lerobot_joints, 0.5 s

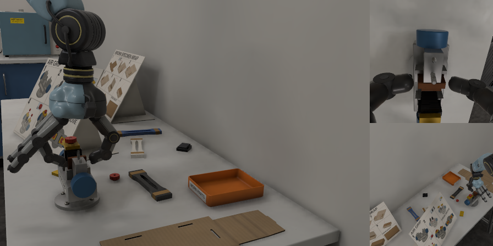R joints -19 40 -25 104 21 44 140, 701 -2 103, -6 -2 -100, -92 -39 7, 48, tips 0 -37 158, 30 124 157, 0 35 161, -30 123 159. Torso joints 503. Base. Camera 883 -764 399, 6 96 -26, 100 -6 2
{"j1.pos": -19.2, "j2.pos": 40.0, "j3.pos": -25.1, "j4.pos": 104.2, "j5.pos": 20.9, "j6.pos": 44.2, "j7.pos": 140.4, "grip.pos": 32, "thumb_x.pos": 0.0, "thumb_y.pos": -37.1, "thumb_z.pos": 157.9, "index_x.pos": 30.3, "index_y.pos": 124.4, "index_z.pos": 156.9, "middle_x.pos": 0.0, "middle_y.pos": 34.6, "middle_z.pos": 160.6, "ring_x.pos": -30.3, "ring_y.pos": 123.1, "ring_z.pos": 158.5, "t1.pos": 503.0, "forward.pos": 0.0, "left.pos": 0.0, "turn_left.pos": 0.0}

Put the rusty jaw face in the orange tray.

{"j1.pos": -19.2, "j2.pos": 39.9, "j3.pos": -25.1, "j4.pos": 104.3, "j5.pos": 20.9, "j6.pos": 44.1, "j7.pos": 140.4, "grip.pos": 22, "thumb_x.pos": 0.0, "thumb_y.pos": -30.0, "thumb_z.pos": 158.0, "index_x.pos": 30.3, "index_y.pos": 124.1, "index_z.pos": 157.3, "middle_x.pos": 0.0, "middle_y.pos": 26.2, "middle_z.pos": 159.8, "ring_x.pos": -30.3, "ring_y.pos": 124.7, "ring_z.pos": 157.4, "t1.pos": 503.0, "forward.pos": 0.0, "left.pos": 0.0, "turn_left.pos": 0.0}
